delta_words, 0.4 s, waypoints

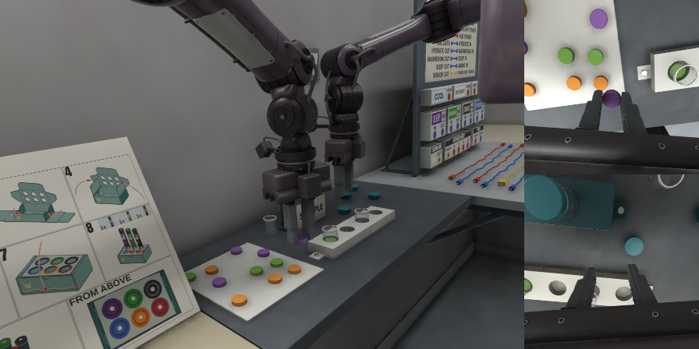R 172 246 825, -3 100 2, 56 0 83, 40. L 45 255 595, 0 100 0, 86 0 52, 23. Base. Camera 324, -2 23 97, 100 9 0

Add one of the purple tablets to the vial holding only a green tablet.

R left 30 up 4 away 86 tipaway 1 tipleft 2 L right 56 up 3 away 67 tipaway 0 close 3 B500500500
